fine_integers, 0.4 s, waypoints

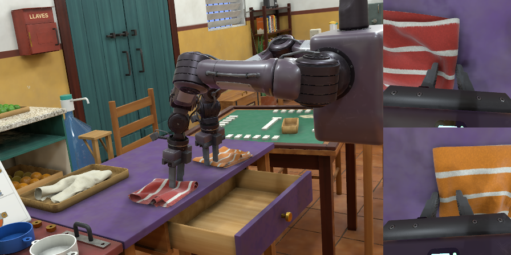R 621 -120 815, 13 -9 -99, -19 -98 6, 35. L 608 110 816, 14 8 -99, 10 -99 -7, 35. Base. Camera -303 1178 1341, 59 -77 -24, -80 -58 -11
62132,-11999,81541,30443,-2806,2057,3498,60772,11000,81616,-30538,-1517,-2173,3472,0,0,0

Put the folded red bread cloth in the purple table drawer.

62144,-12263,81288,30438,-2815,2041,2475,60795,11342,81414,-30537,-1521,-2154,2485,-11,-2,-1
